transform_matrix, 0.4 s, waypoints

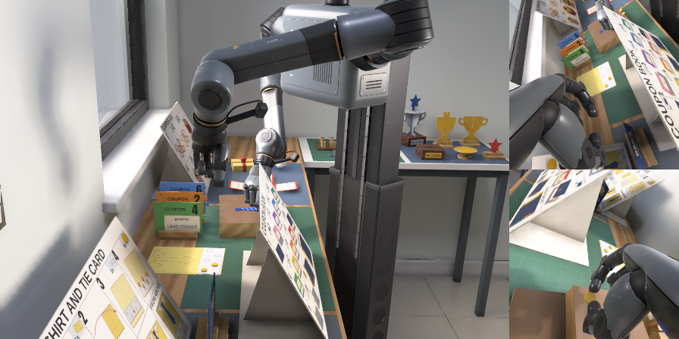R 179 -140 76, 5 10 -99, 86 50 10, 4, tips 16 30 108, 25 56 109, 6 44 65, -13 41 58. L 540 205 334, 8 19 -98, 37 91 21, 10, tips 17 -28 107, 26 -65 109, 6 -44 74, -13 -40 67. Base. Camera 1070 1074 717, -55 -77 -32, -82 58 1
right matrix: -0.504 0.862 0.054 0.179 0.862 0.498 0.096 -0.140 0.056 0.095 -0.994 0.076; gripper: 0.004; thumb: 0.016 0.030 0.108; index: 0.025 0.056 0.109; middle: 0.006 0.044 0.065; ring: -0.013 0.041 0.058
left matrix: -0.927 0.367 0.076 0.540 0.375 0.907 0.194 0.205 0.002 0.208 -0.978 0.334; gripper: 0.010; thumb: 0.017 -0.028 0.107; index: 0.026 -0.065 0.109; middle: 0.006 -0.044 0.074; ring: -0.013 -0.040 0.067
base: 0.000 0.000 0.000

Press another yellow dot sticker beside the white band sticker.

right matrix: -0.600 0.800 0.008 0.326 0.798 0.598 0.074 -0.107 0.055 0.051 -0.997 0.063; gripper: 0.000; thumb: 0.017 0.034 0.106; index: 0.025 0.052 0.107; middle: 0.006 0.044 0.066
left matrix: -0.927 0.367 0.075 0.540 0.375 0.907 0.194 0.205 0.003 0.208 -0.978 0.333; gripper: 0.011; thumb: 0.018 -0.027 0.107; index: 0.026 -0.066 0.109
